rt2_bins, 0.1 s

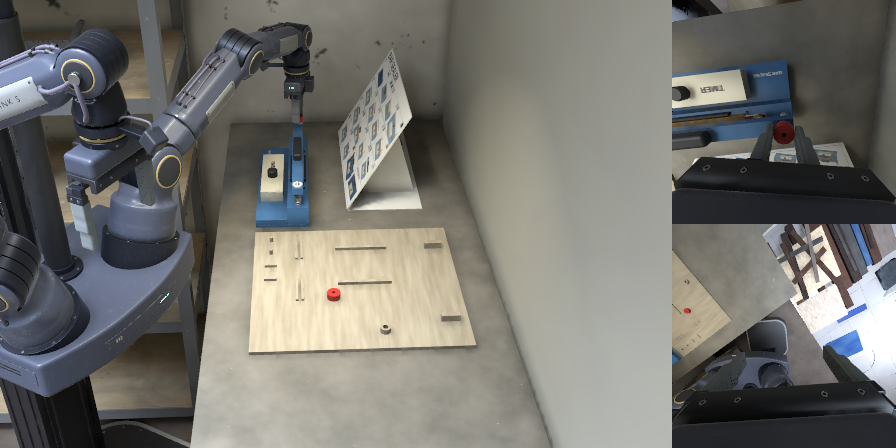R 380 -229 521, 0 0 -100, 0 -100 0, 110. L 68 816 136, 0 0 -100, -29 96 0, 29. Base. Camera 1055 -919 1138, -37 74 -56, 89 45 0

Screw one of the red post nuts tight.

0 128 128 128 128 128 128 0 128 128 128 128 128 84 217 128 128 128
